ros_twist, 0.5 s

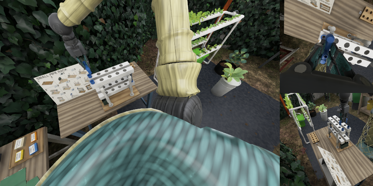R 682 -238 443, 1 0 -100, -31 -95 0, 16. Base. Camera 81 -55 854, 34 -44 -83, -80 -60 -1

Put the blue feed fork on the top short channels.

twist: {linear: {x: -0.032, y: 0.049, z: -0.039}, angular: {x: 0.00, y: 0.00, z: -0.11}}
gripper: {position: 0.000}
cmd_vel: {linear: {x: 0.000, y: 0.000}, angular: {z: 0.000}}
